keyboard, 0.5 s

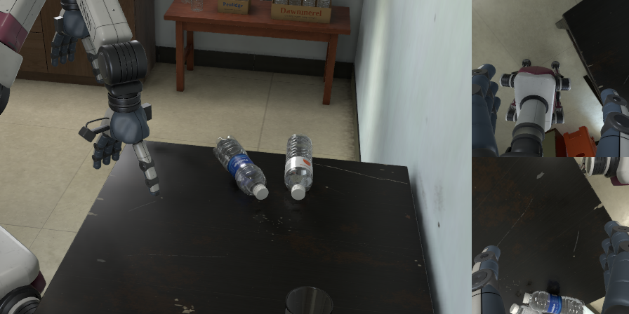R -185 698 1057, 0 100 0, -73 0 69, 126, tips 0 -75 145, 23 74 147, 0 74 147, -23 74 147. L -345 632 1404, 0 100 0, 73 0 -69, 126, tips 0 76 145, 23 -74 147, 0 -74 147, -23 -74 147. Camera 860, 2 53 85, 100 -4 0

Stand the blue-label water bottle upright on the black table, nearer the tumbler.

R> d44 f1 w46 q9 x27 thumb 0 17 0 index 0 -15 -1 middle 0 -15 -1 ring 0 -15 -1 L> a40 w38
